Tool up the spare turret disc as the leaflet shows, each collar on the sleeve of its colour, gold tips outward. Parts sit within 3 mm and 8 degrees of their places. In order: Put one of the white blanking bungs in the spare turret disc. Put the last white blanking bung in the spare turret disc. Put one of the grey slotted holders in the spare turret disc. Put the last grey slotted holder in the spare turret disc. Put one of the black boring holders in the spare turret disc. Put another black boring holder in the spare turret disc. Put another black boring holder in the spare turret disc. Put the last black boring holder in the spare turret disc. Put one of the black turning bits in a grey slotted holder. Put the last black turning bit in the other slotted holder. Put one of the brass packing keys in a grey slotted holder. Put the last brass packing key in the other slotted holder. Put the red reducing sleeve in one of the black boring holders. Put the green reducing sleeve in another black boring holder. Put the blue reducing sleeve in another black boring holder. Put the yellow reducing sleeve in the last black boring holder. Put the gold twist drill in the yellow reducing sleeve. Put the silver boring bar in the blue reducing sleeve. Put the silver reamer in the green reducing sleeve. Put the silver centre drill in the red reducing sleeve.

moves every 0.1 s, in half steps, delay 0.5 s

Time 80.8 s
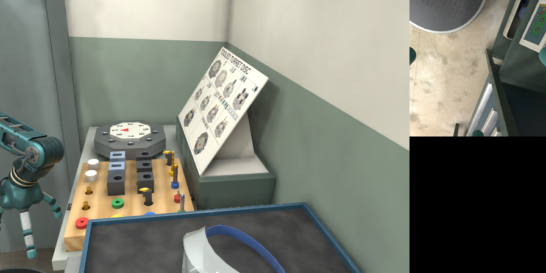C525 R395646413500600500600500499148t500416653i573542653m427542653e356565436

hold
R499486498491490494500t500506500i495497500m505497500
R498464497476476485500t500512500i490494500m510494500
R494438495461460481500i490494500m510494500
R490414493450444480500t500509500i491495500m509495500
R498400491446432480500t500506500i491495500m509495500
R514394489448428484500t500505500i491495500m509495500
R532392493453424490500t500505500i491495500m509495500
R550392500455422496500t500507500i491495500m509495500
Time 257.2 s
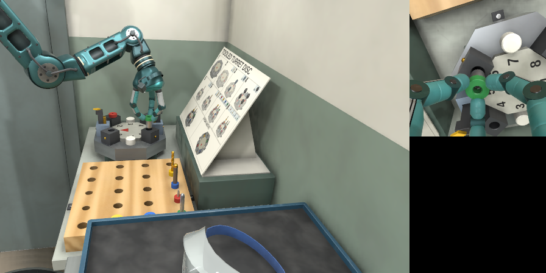C525 R459595496500600500417500555023t500480652i517510652m483510652e393555468

R499512498
R500510500
R500510500
R500510500
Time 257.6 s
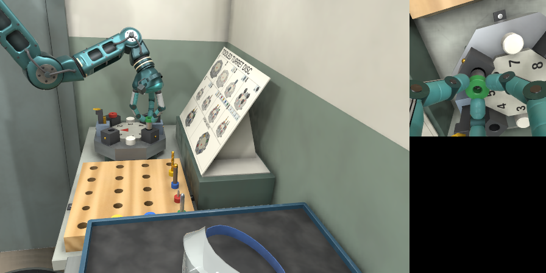C525 R459596496501600500416501555023t500480652i517510652m483510652e392556468

R500510500
R500510500
R500510500i486491492m514490492
R500510500m514490492
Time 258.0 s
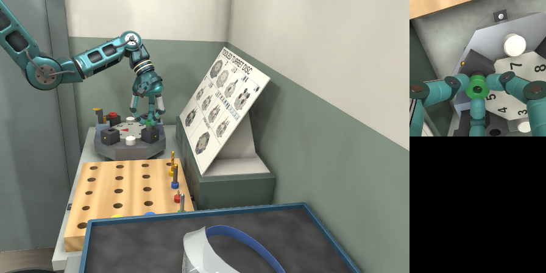C525 R459599496501600500416501555023t500480652i517510652m483510652e392556467

R500510500m514490492
R500506500i486491493m514490492
R500502500i486491493m514490492
Ri486491493m514490492
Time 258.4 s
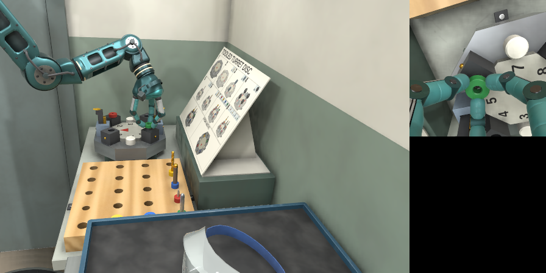C525 R459601496501600500416501555023t500480652i517510652m483510652e392556467

Ri486491492m514490492
Ri486491492m514490492
Rt500506498i493495497m507495497
R500500500500498500500t500499500i500500501m501500500
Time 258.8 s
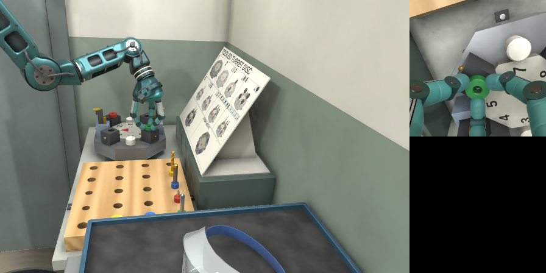C525 R459603496501600500416501555023t500480652i517510652m483510652e391556467

Ri501500500m499500500
Rt500499500i501501500m499501500
R502490496t500498499i502501499m498501499
R504466492t500498500i502501500m498501500
R517458470500500503500t500497500i503502500m497502500
R539472431502498506500t500497500i504502500m497502500
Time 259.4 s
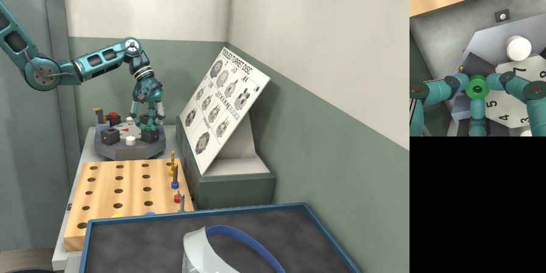C525 R459603496501600500416501554025t500479652i517510652m482510652e391556467

R552488402502498506500t500497500m497502500
R552496389502498506500i503501500
R544500385502498506500
R539500384
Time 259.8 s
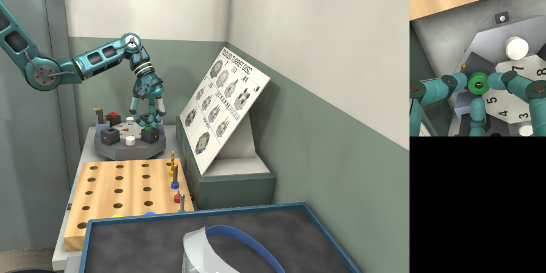C525 R460599495501600500416500554029t500477652i519511652m480511652e392556467

R532500385500498500500
R526500384500498500500
R519500381
R515498379500500497500
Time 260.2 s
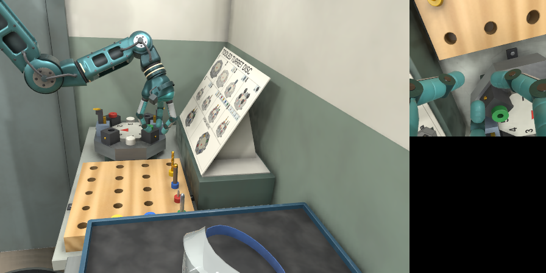C525 R470596473496600502415495552036t500473652i523513652m477513652e397556460

R508500377
R502504379498500497500t500499501
R496516384496500495500
R491532387496502495500
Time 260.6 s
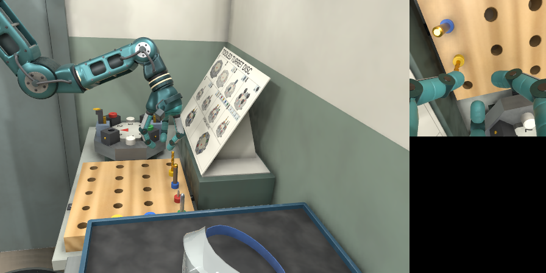C525 R475596451494600503414494551037t500473652i523513652m477513652e400555449

R490556403496504495500
R494580428496504495500
R495586456496502495500
R497570482
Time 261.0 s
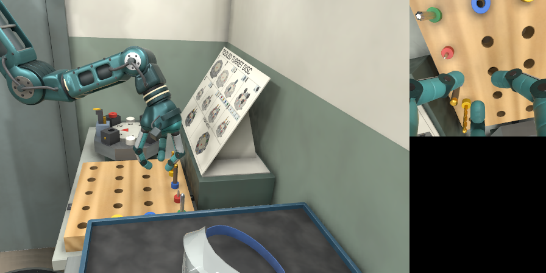C525 R477597421496600502414496551037t500473652i523513652m477513652e401555438

R499542498
R500518503
hold
hold
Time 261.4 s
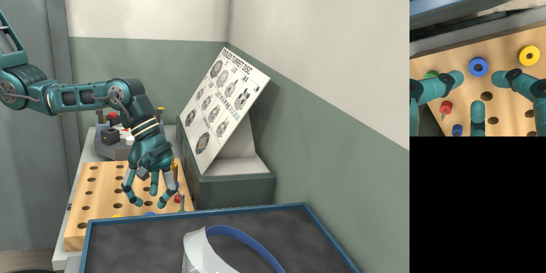C525 R475611402499600501415499553038t500472653i523514652m477513652e398556431

Rt500506500i497498501m504498501
hold
Ri496498500m504498500
Rt500506500i495497500m505497500
